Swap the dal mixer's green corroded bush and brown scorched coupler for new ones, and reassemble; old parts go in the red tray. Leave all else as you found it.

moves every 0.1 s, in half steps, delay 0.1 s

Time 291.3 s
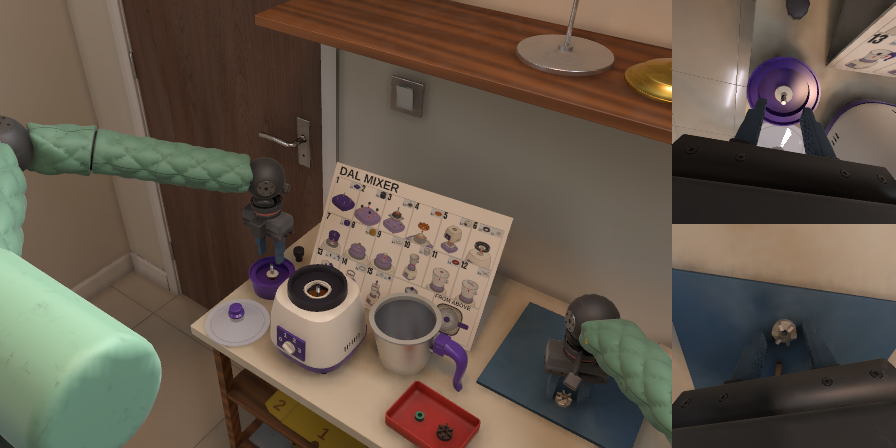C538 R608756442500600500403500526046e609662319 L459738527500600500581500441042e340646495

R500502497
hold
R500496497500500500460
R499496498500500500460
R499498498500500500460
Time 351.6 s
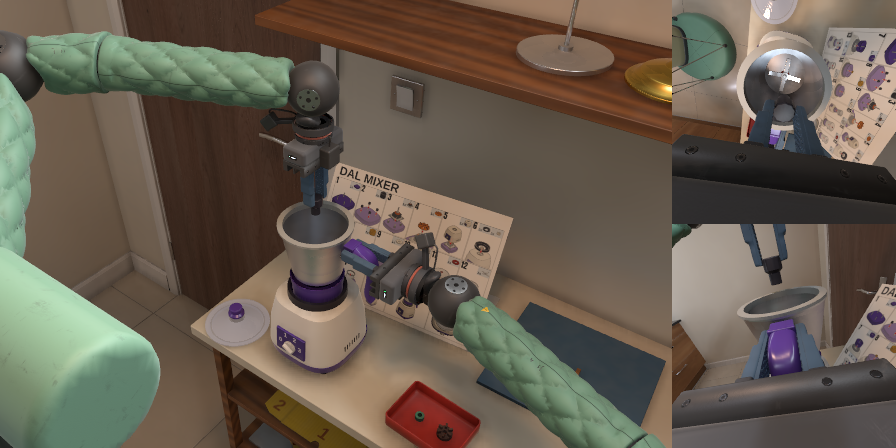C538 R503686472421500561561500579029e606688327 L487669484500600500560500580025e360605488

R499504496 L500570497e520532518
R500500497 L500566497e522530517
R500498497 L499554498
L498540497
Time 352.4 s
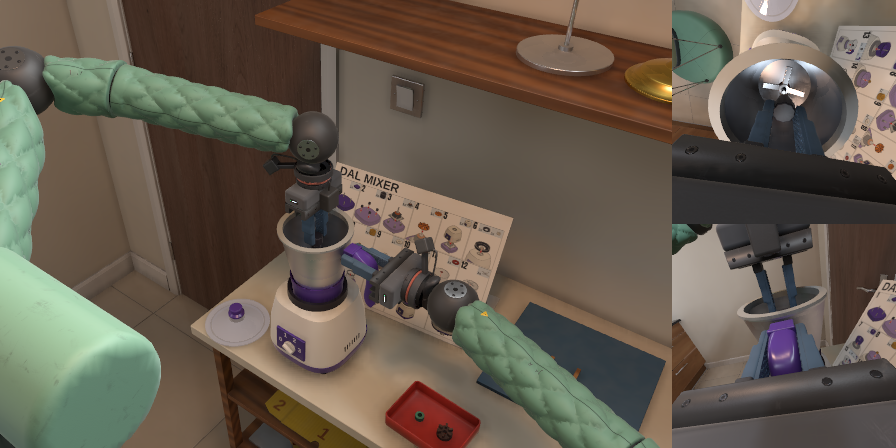C538 R502688472421500561561500579029e606689326 L487689484500600500560500580025e362612491

hold
L500506497
L500518497
L500528497
L499532498
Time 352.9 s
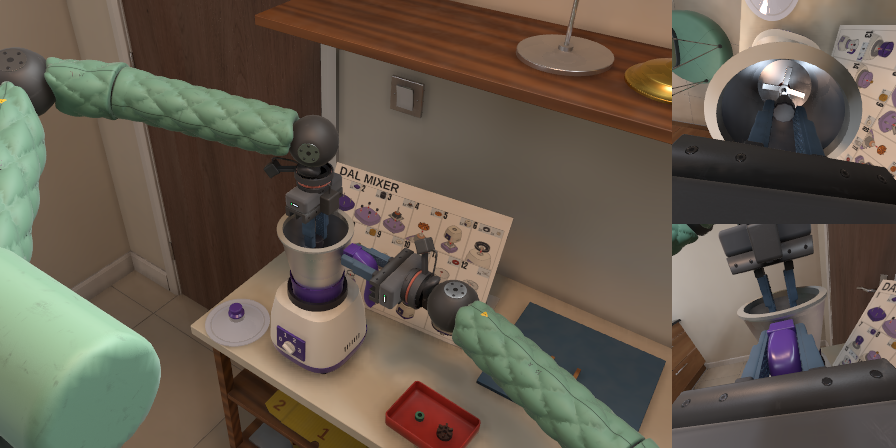C538 R502688472421499561561500579029e606689326 L487692484500600500560500580025e362614492

L499526498e520510508
L499516496
L499510496
L499510496
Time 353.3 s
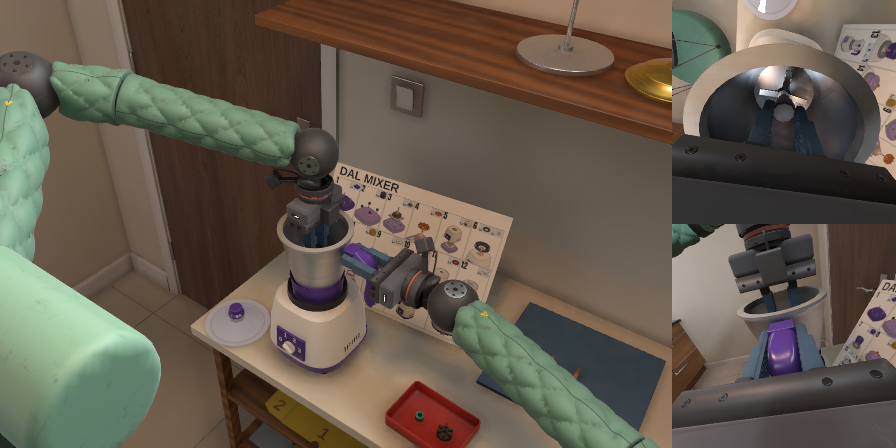C538 R502688472421499561561500579029e605689326 L487698484500600500560500580025e363615493

L499508498
L500504497
hold
hold
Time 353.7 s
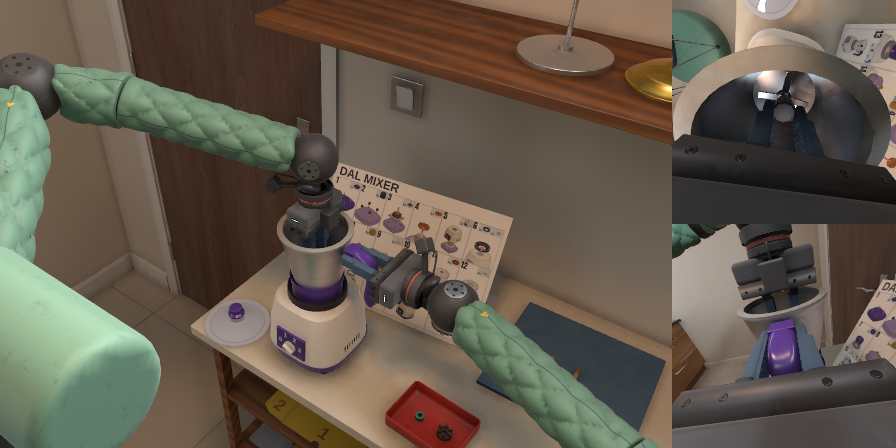C538 R502688472421499561561500579029e605689326 L487699484500600500560500580025e364616493

hold
L500500497
L500502497
L500504497
L500506497500508500500
L500506497500546500500
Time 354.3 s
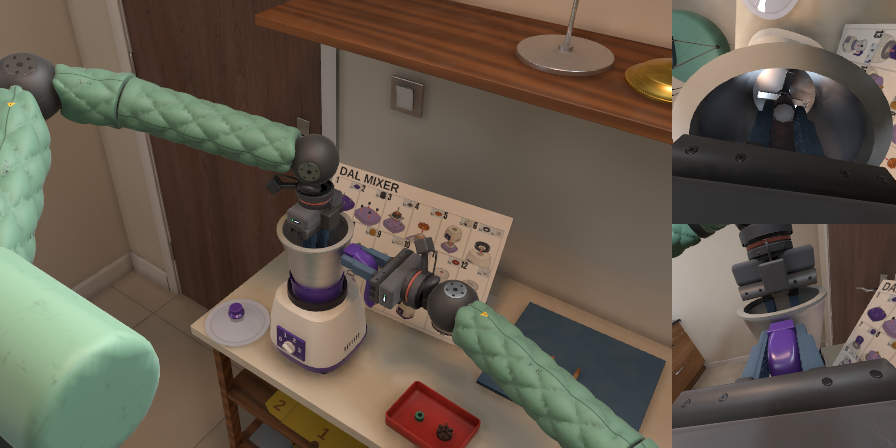C538 R502688472421500561561500579029e605689326 L487699484500600500560500580025e364616493

L500506497500586500500e511530512
L502506499500606500500e511530512
L502506499500612500500e513528511
L502506499500614500500
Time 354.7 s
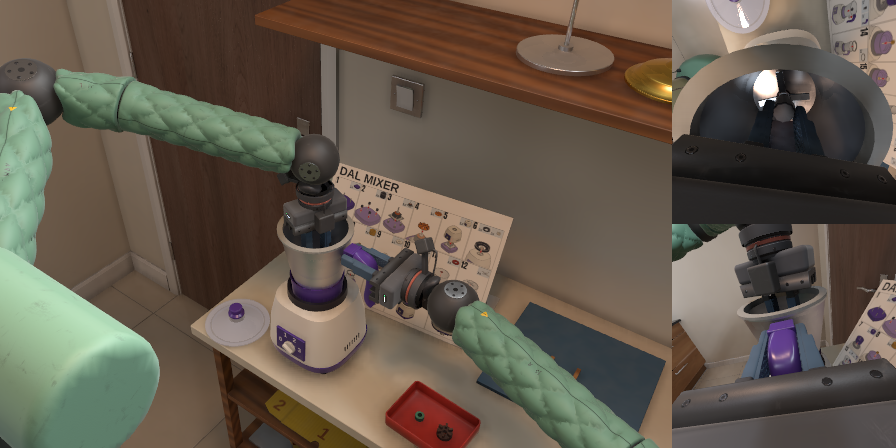C538 R502688472421499561561500579029e605689326 L487700484500600500595500531025e363620495

L502506499500614500500e508528511
L502506499500614500500
L502506499500612500500e514526510
L503506498500612500500
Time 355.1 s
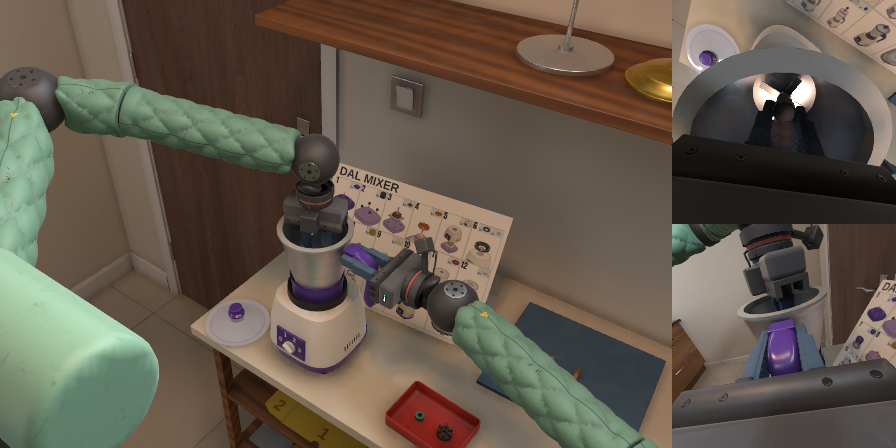C538 R502688472421500561561500579029e605689326 L487700484500600500587500451025e363624496

L502506496500612500500e514524510
L502508496500614500500
L502508496500614500500e516524508
L502508496500610500500e513524508
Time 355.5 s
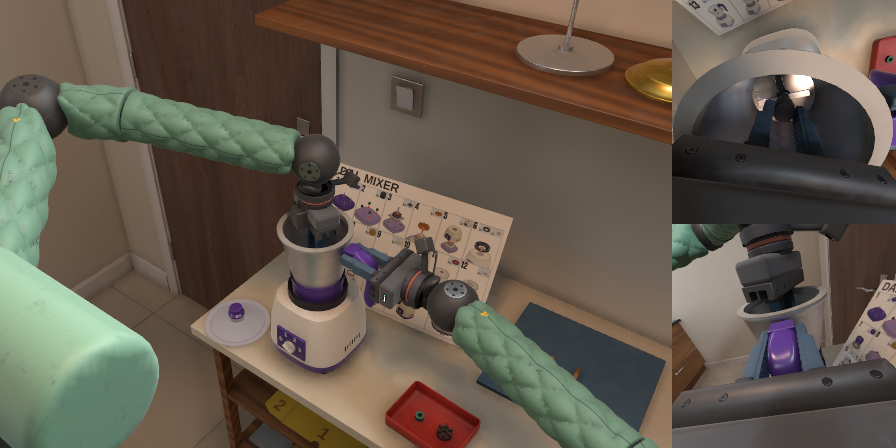C538 R502688472421500561561500579029e605689326 L487700484500600500515500401025e363628497

L501508494500614500500e513524508
L501508494500612500500e513524508
L501508494500612500500e513524508
L501508494500612500500e513524508
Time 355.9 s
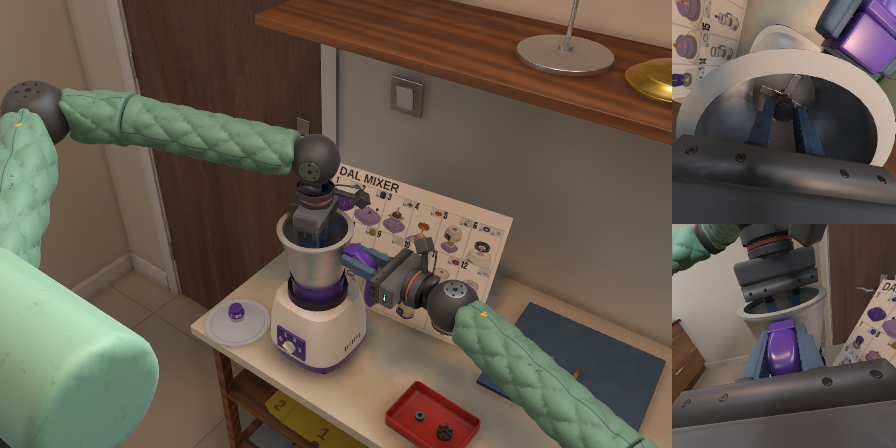C538 R502688472421499561561500579029e605689326 L487700484500600500447500415025e362631498

L501508494500616500500e513526508
L500508493500614500500e510526507
L498508494500612500500e512524506
L498508494500614500500e512524506
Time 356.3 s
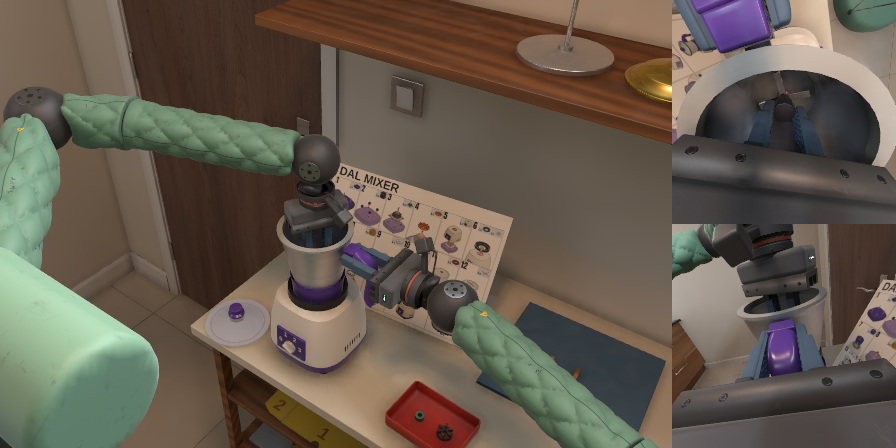C538 R502688472421499561561500579029e605689326 L487700484500600500402500481025e362634499

L498508494500612500500e509520506
L498508494500612500500e509520506
L497508495500614500500e509522506
L497508495500614500500e512526506
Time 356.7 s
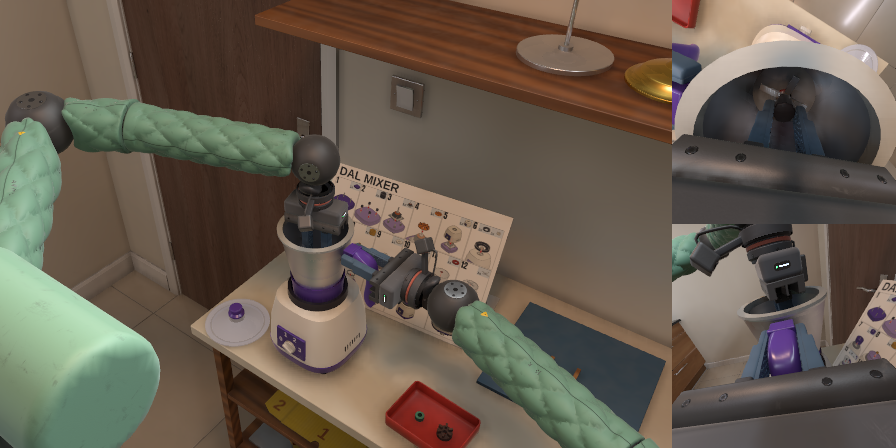C538 R502688472421499561561500579029e605689326 L487700484500600500419500558025e362637499

L497508495500606500500e512526506
L498508497500568500500e513520505
L498508497500526500500
hold
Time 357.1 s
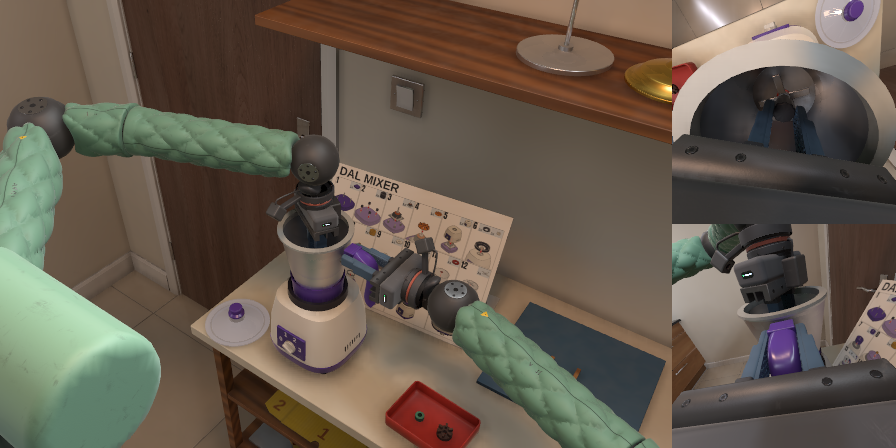C538 R503688472421499561561500579029e605689326 L487700484500600500466500594025e361639499

hold
L497508495501502502517
hold
L498508497498500501500
hold
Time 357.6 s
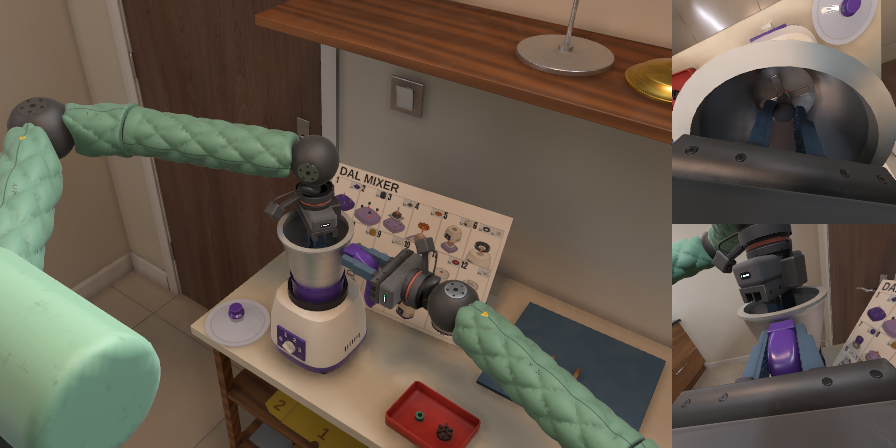C538 R503688472421500561561500579029e605689326 L487700484501600501467500595025e361639499

hold
hold
hold
L499496496
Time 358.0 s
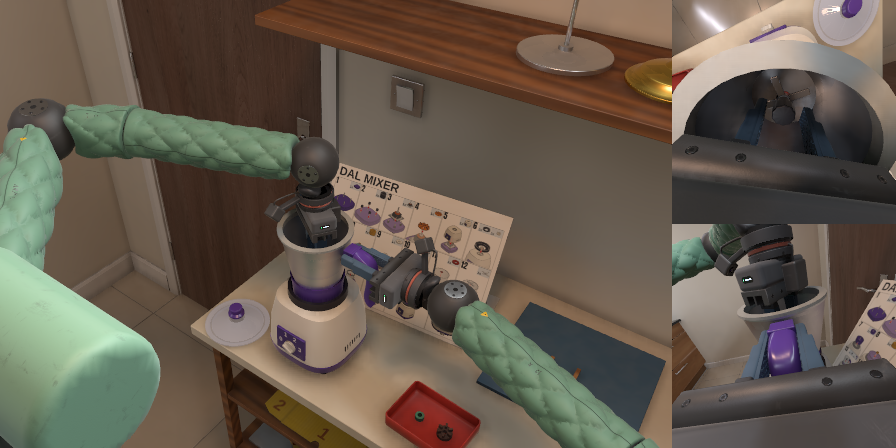C538 R502688472421499561561500579029e605689326 L487701484500600500467500594042e361640499

L498494494500492500500
L499496496500454500500
L499496496502414499500e514492500
L502498496501394502500
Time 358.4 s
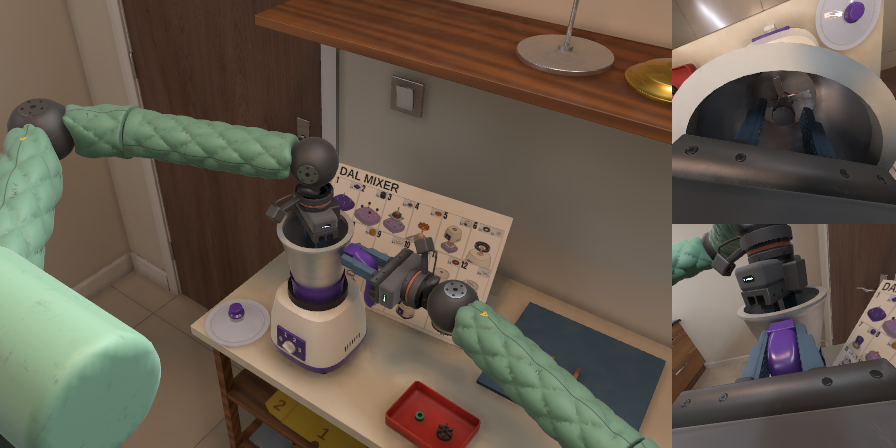C538 R502688472421500561561500579029e606689326 L487701484500600500447500585042e361639499

L501496494500390500500e517490500
L500496497500390500500
L500496497502388499500e514488500
L499498496500390500500
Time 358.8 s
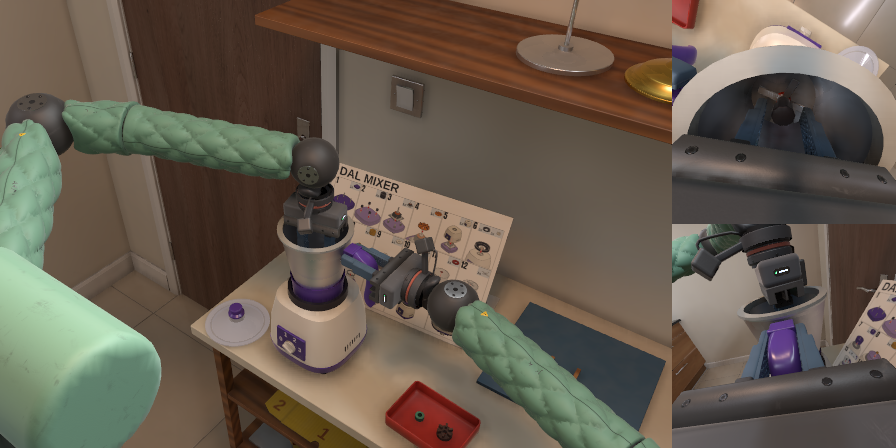C538 R502688472421500561561500579029e606689326 L487701484500600500402500521042e362636499

L501496494500390500500e517490500
L500496497500388500500
L502496496500388500500e514488500
L500498497500388500500
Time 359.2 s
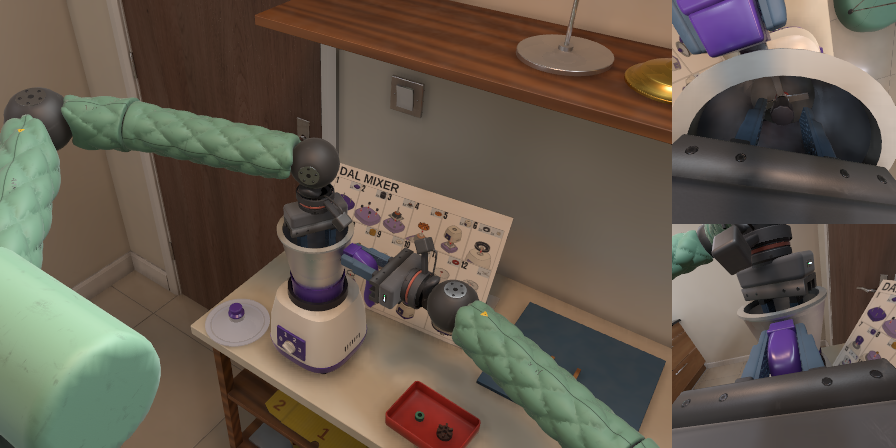C538 R502688472421500561561500579029e606689326 L487701483500600500424500435042e362633498

L500496497500390500500e514488500
L500496497500390500500
L500496497500388500500e514488500
L500498497500390500500
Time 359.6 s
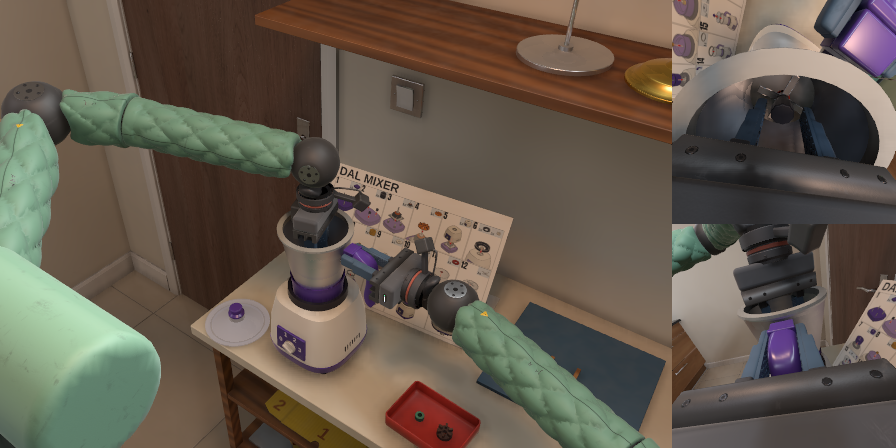C538 R502688472421500561561500579029e606689326 L487701483500600500484500401042e362630497

L502494499500388500500e516486498
L500496497500388500500
L500496497500390500500e516486498
L500496497500388500500
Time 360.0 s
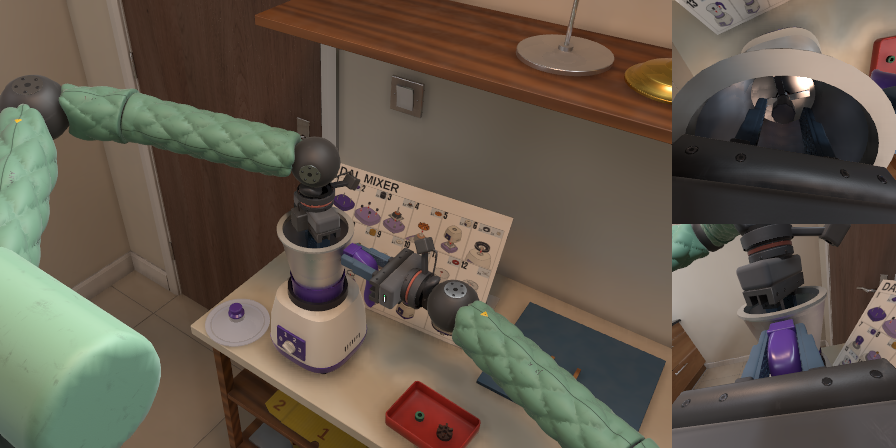C538 R502688472421499561561500579029e606689326 L487701484500600500561500421042e363626496

L499496498500388500500e518484497
L499498498500388500500
L499496498502390499500e515484497
L499496496502390499500
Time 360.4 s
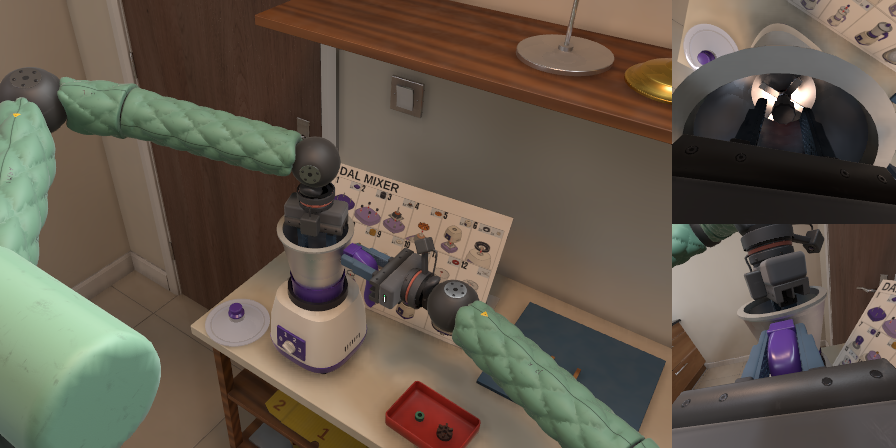C538 R502688472421499561561500579029e605689326 L487701484500600500599500489042e363622495

L498496497500392500500e518484497
L499496498500412500500
L500496497500436500500
L499498496500464500500
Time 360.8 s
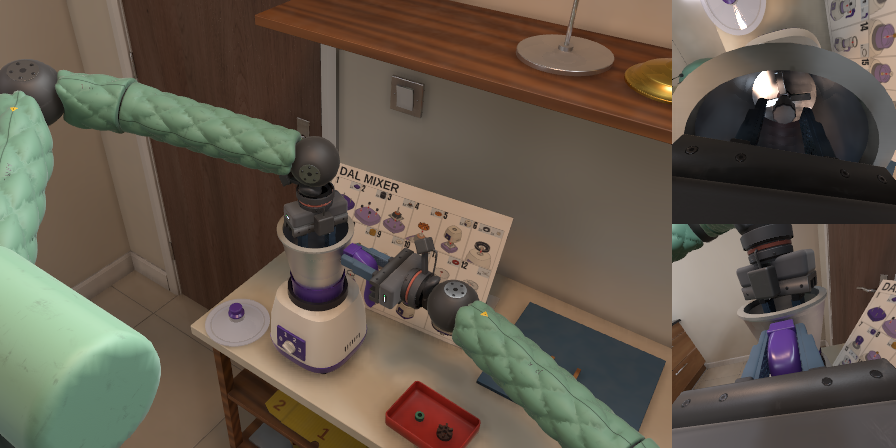C538 R502688472421500561561500579029e605689326 L487701484500600500583500556042e364618494

hold
hold
L500496497500500500460
L500496497500500500460
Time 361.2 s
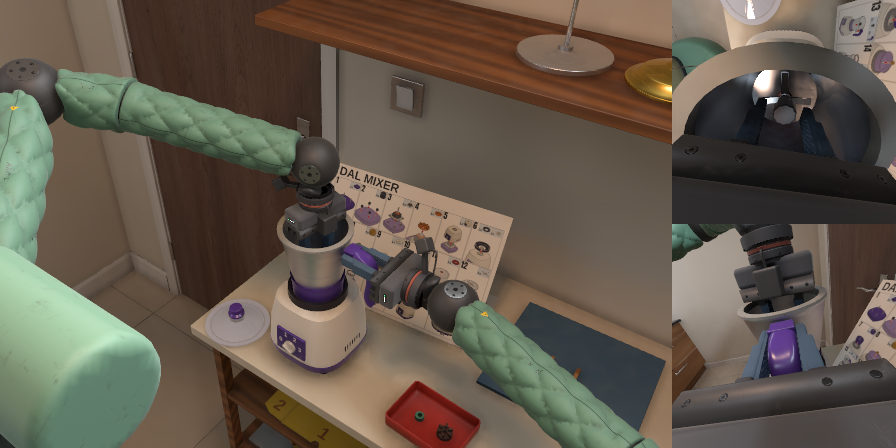C538 R502688472421500561561500579029e605689326 L487701484500600500577500564042e364618494

L500496497500500500460
L500496497500500500473
L500496497502508499500
L500496497502544499500e515508504
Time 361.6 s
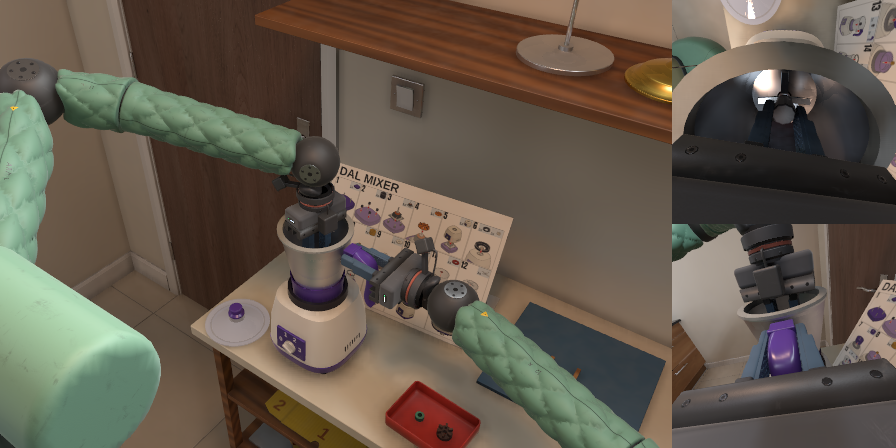C538 R502688472421499561561500579029e605689326 L487701484500600500577500564025e364619494

L499498496500582500500
L499498496500602500500e511524509
L499498498500604500500
L499498498500604500500e511524509
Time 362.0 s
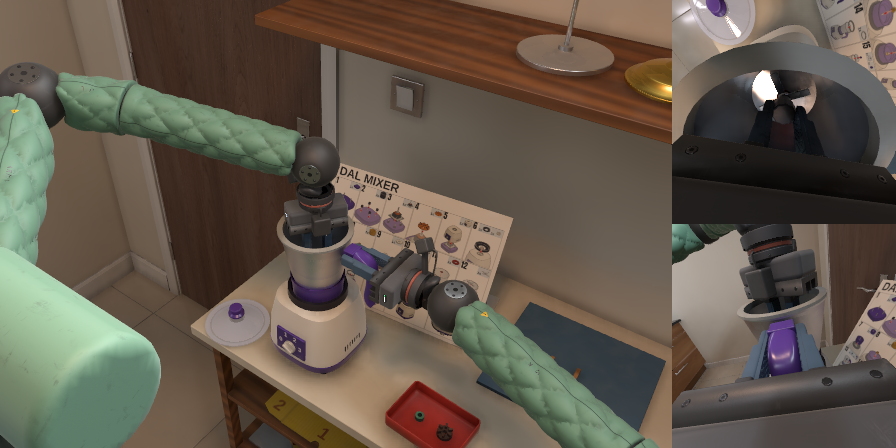C538 R502688472421499561561500579029e606689326 L487701484500600500599500510025e363622495

L499498498500608500500
L499498496500608500500e511522509
L499498496500606500500
L500498497500608500500e511524509
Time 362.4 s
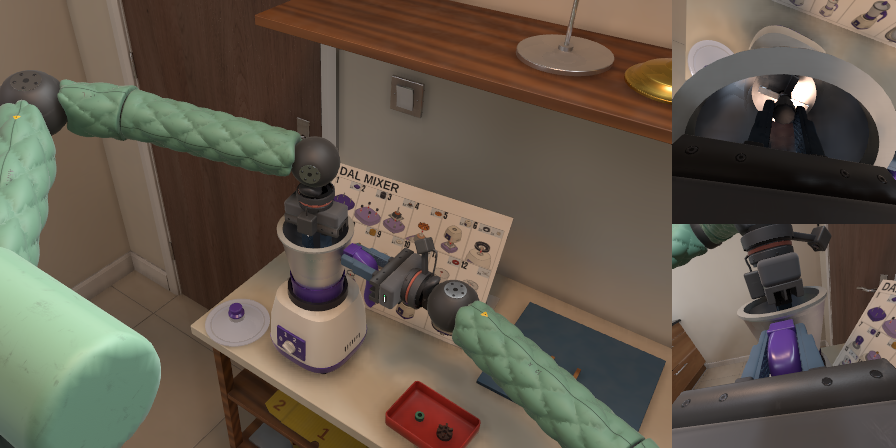C538 R502688472421499561561500579029e605689326 L487701484500600500578500438025e363626496

L499498498500608500500
L500498497500608500500e510520507
L499498496500606500500
L499498496500608500500e512518506
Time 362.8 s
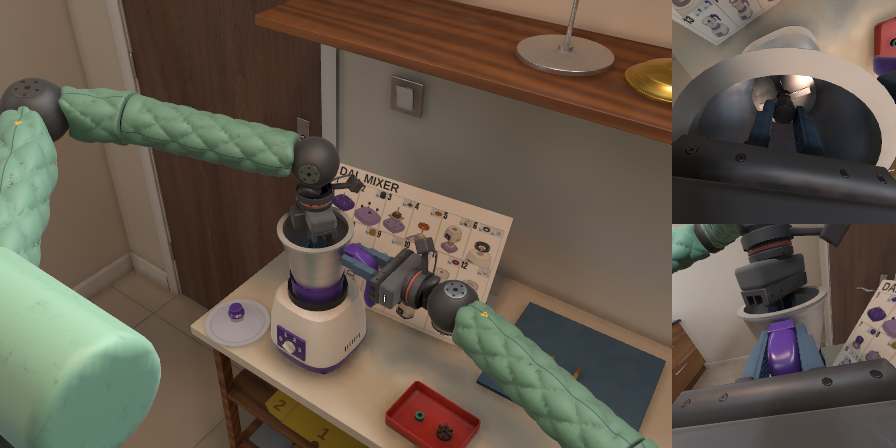C538 R502688472421499561561500579029e605689326 L487701484500600500502500400025e362629497

L500498497500608500500
L500498497500606500500e512518506
L500498497500606500500
L500498497500606500500e512518506
